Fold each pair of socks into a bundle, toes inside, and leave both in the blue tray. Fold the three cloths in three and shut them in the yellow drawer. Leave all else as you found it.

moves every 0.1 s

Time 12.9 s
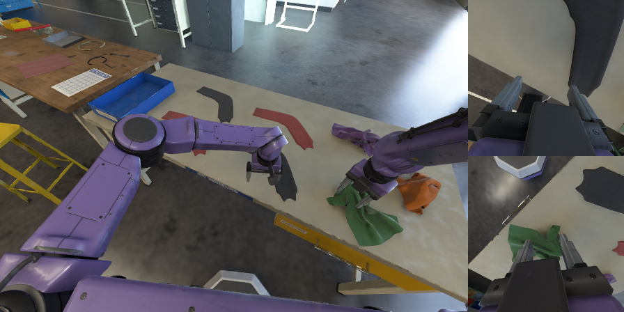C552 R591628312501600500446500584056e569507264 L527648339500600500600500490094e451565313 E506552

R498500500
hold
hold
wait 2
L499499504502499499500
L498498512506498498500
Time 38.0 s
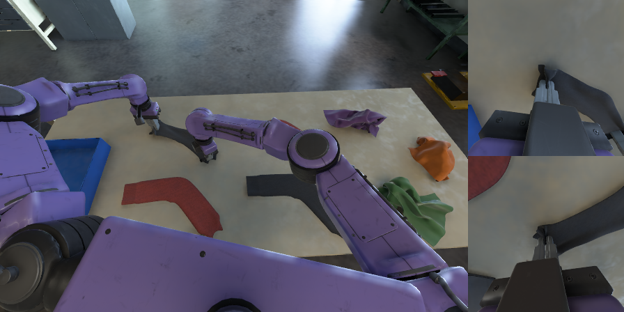C560 R474658340499600500448499585005e540577295 L413655377500600500600500497004e394559306 E512560

R507486500499500499500 L516492493500501500500
R513471500 L527483488
R518457499 L535474484
R521447498e531466508 L537464484e498479493
R524443497e533465506 L536456486e499478493
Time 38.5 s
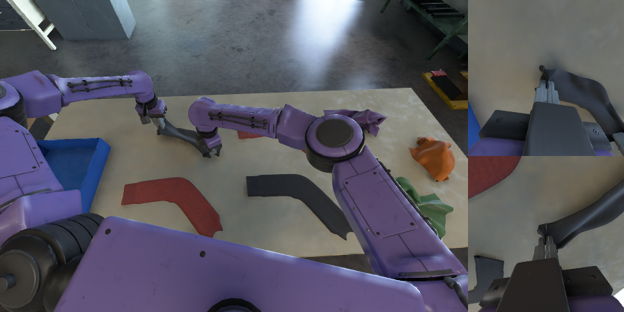C560 R479645340500600500448500585004e546569297 L423647372500600501600500496004e394553304 E512560

R526443496e534466503 L532449489e499477492
R527448496e534467501 L529446491e501476492
R530458494499499499500e535472499 L529451492e504478494
R534469492 L532460491e507481498
R540478490 L537471490e512483503
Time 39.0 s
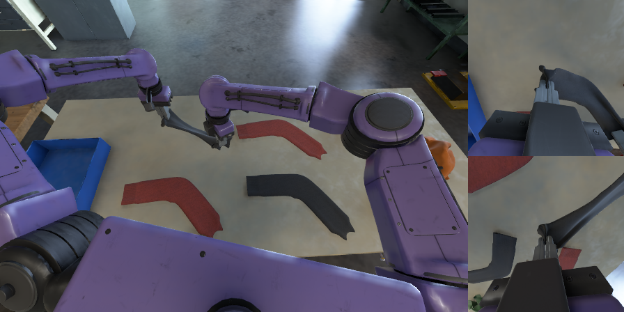C560 R490628338501600500447500585004e560557298 L435629369500600500600500496004e394544302 E512560

R545484489499499500500 L542479488499499501500e515484505
R549487487 L547485486
R553489485499499500500 L552488485500499500500
R557491482e555488484 L556490483500499500500
R560492481500498499500e557491480 L558492482
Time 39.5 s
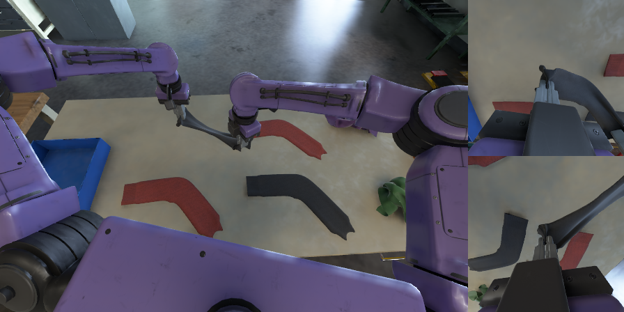C560 R509623333500600500446500584004e579551294 L454623363499600500600501497004e401538304 E512560

R561494480e558493476 L560493481500499499500
R562495481e556496473 L561494481500499499500
R561496480499499500500e554498470 L561496480
R560497481499499500500e551500468 L561497480500499499500
R559498481e549502465 L559498480
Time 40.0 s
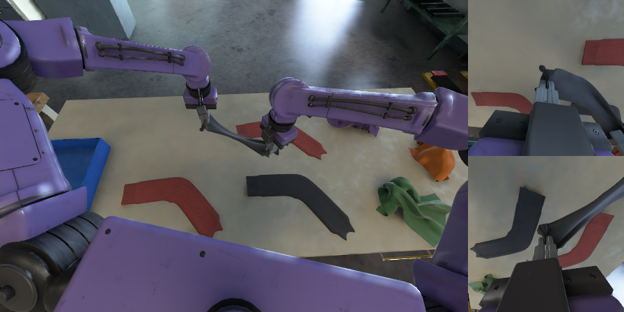C560 R532621326500600500445500583004e600549284 L476622356499600500600501499004e415533309 E512560

R558500482499498499500e545504464 L558499481500498499500
R557501483e541505463 L556501482
R556501483e539508461 L556501482
R556502484 L556503482500499500500
R556503483500499500500 L556502481e543501506
